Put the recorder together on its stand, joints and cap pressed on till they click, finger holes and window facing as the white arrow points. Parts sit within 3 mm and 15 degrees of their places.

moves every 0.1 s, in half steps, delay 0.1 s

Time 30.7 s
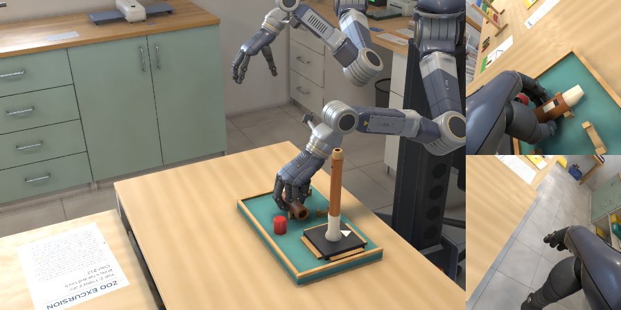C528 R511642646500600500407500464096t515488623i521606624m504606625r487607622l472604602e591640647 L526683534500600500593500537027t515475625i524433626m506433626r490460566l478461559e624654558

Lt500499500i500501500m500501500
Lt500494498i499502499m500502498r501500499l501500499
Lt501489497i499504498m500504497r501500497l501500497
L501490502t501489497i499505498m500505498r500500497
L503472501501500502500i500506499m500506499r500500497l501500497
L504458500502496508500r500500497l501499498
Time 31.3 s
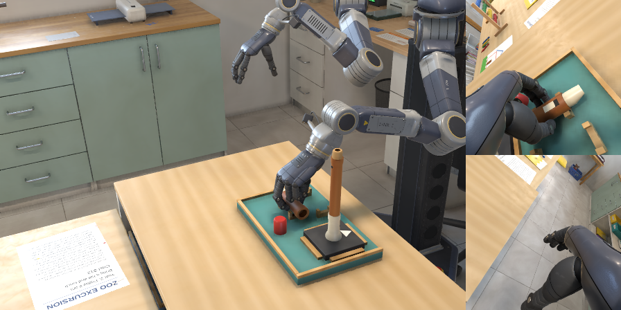C528 R511642646500600500407500464096t515488623i521606624m504606625r487607622l472604602e591640647 L526682534500600500593500537026t515473624i523433625m506433625r490460563l479461556e624654558

L507452496505490513500l501499498
L512452493511486519500m500505498r500500497l500500498
L516454491514484524500e525512509
L515456489514482529500t501489498r500499497l500500498e527516512
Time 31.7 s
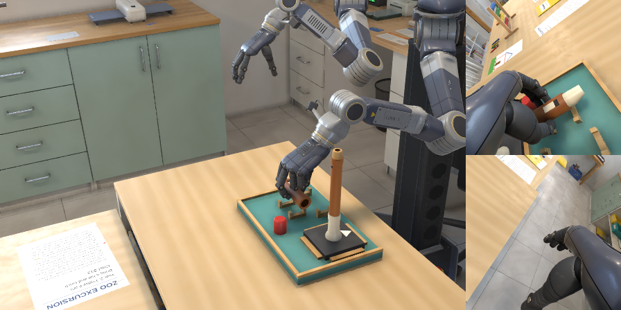C528 R511642646500600500407500464096t515488623i521606624m504606625r487607622l472604602e591640647 L527672533488599506589509544025t515474624i524433625m506433625r490460560l479460554e628655559

L515454489514480529500
L517450490516480528500
L519448489516480528500r499499498l500499499
L519448489514480529500
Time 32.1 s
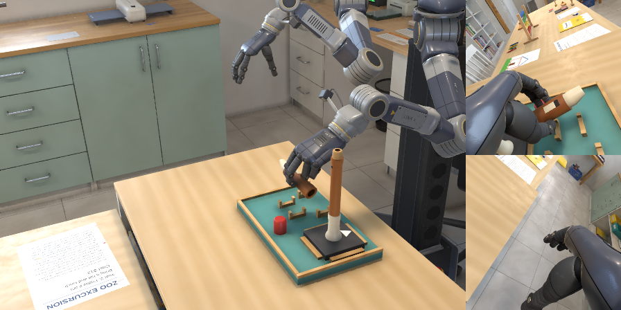C528 R511642646500600500407500464096t515488623i521606624m504606625r487607622l472604602e591640647 L530662530465593513578521559025t515474624i524434625m506433625r491459558l479460552e632660563

L517446490514480529500
L517446490514480529500
L519444489513480527500t501489497r500498499l500499499
L519444489513480527500
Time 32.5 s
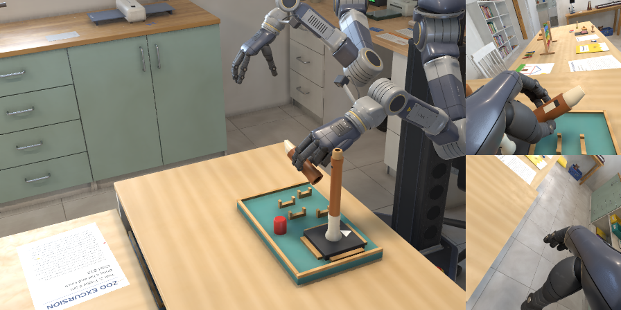C528 R511642646500600500407500464096t515488623i521606624m504606625r487607622l472604602e591640647 L533650527444581516563529572025t515474624i524434625m506433625r490458556l478459551e634664567

L518444488514480529500e507510512
L520444487514480529500
L520444487513480527500
L518446488513480527500
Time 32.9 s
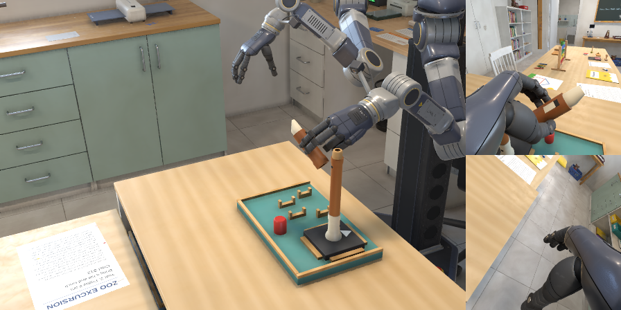C528 R511642646500600500407500464096t515488623i521606624m504606625r487607622l472604602e591640647 L536638524426566513544533584025t515474624i524433625m506433625r490457555l478458550e635666570

L517446486514478529500
L517450486514478529500
L519452485513480527500
L518454483513480527500
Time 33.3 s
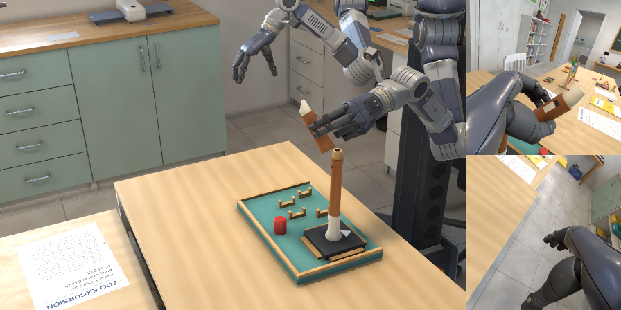C528 R511642646500600500407500464096t515488623i521606624m504606625r487607622l472604602e591640647 L539626520412548506523530593025t515474624i524433625m506433625r490457555l478458550e633668573

L517456481513478527500
L518464479513476527500
L515468478513478527500
L514472476515478526500
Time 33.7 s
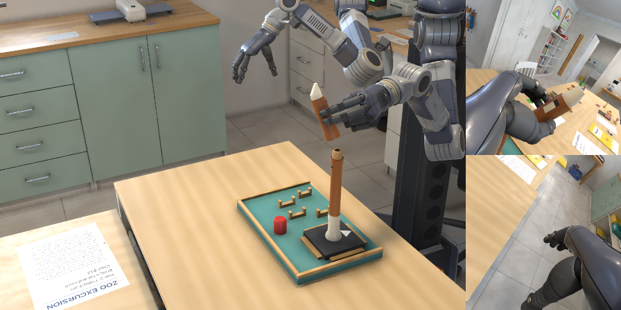C528 R511642646500600500407500464096t515488623i521606624m504606625r487607622l472604602e591640647 L543617514404529494501523597025t515474624i524433625m506433625r490457555l478458550e629670576

L514478472515478526500
L514486472515478526500
L513494470515478526500e484508516
L511504471514480524500e486508517
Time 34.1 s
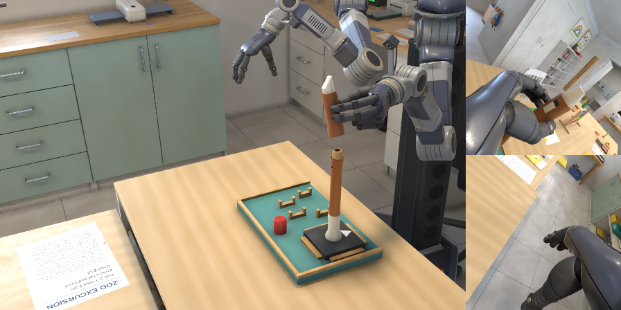C528 R511642646500600500407500464096t515488623i521606624m504606625r487607622l472604602e591640647 L545612507402511481482510598025t515474624i524433625m506433625r490457555l478458550e625672579

L508512477511484519500
L506516485507490512500
L504518495
L503514501501498502500
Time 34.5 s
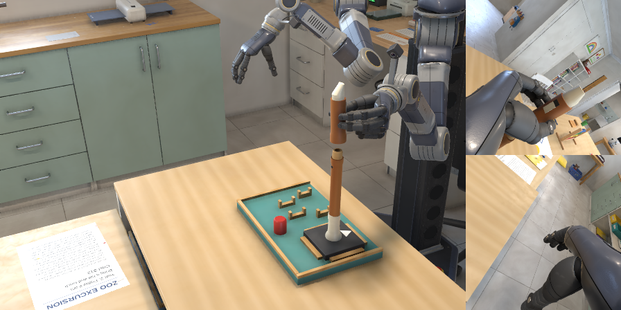C528 R511642646500600500407500464096t515488623i521606624m504606625r487607622l472604602e591640647 L547615502404501472472500596025t515474624i524433625m506433625r490457555l478458550e624673582

hold
hold
hold
L501502502499502503500
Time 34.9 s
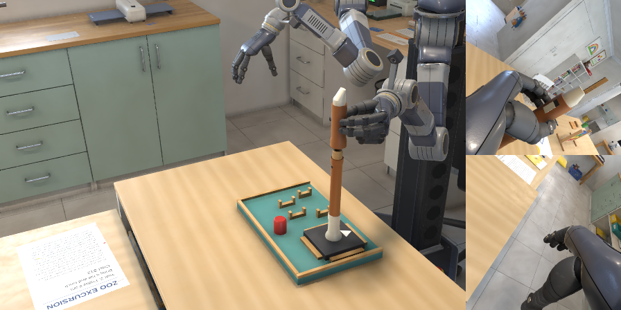C528 R511642646500600500407500464096t515488623i521606624m504606625r487607622l472604602e591640647 L547617502404500471471500596025t515474624i524433625m506433625r490457555l478458550e624674583

L501504502498504505500
L501506502
L501506502499502503500t502489497
L501508502
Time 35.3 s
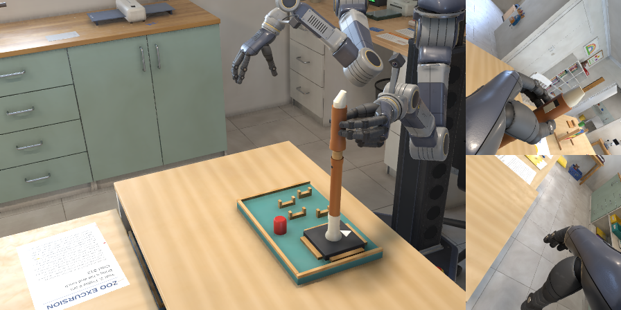C528 R511642646500600500407500464096t515488623i521606624m504606625r487607622l472604602e591640647 L546618501404497473473499596025t515473624i524433625m506433625r490457555l478458550e625675584

L502510503
L502512503
L502510503
hold
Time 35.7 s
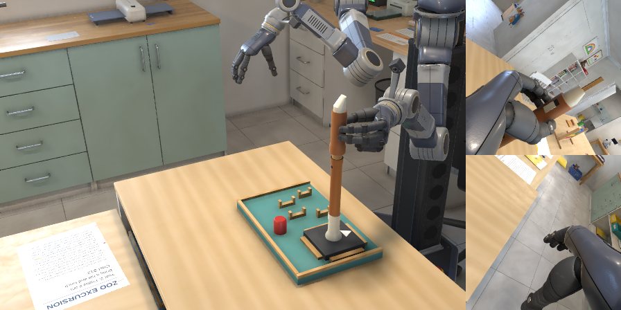C528 R511642646500600500407500464096t515488623i521606624m504606625r487607622l472604602e591640647 L547621502404497473473500596025t516473624i524433626m506433625r490457555l478458550e625675586

L501502502
hold
hold
L501502502t500486497i498508498m500506498r500500501l500500501
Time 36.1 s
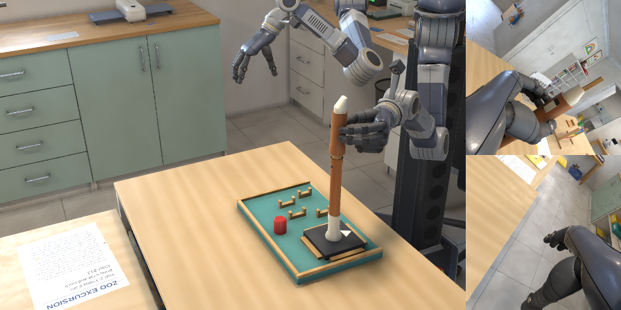C528 R511642646500600500407500464096t515488623i521606624m504606625r487607622l472604602e591640647 L547621501404497473473500596025t517473624i524433626m506433625r490457555l478458550e625675586

L501506502t501475492i498513496m499511496r500501501
L500508504t502466486i497518493m499516493
L500510504i498519493
L499514503t502466486i497520493m499517493
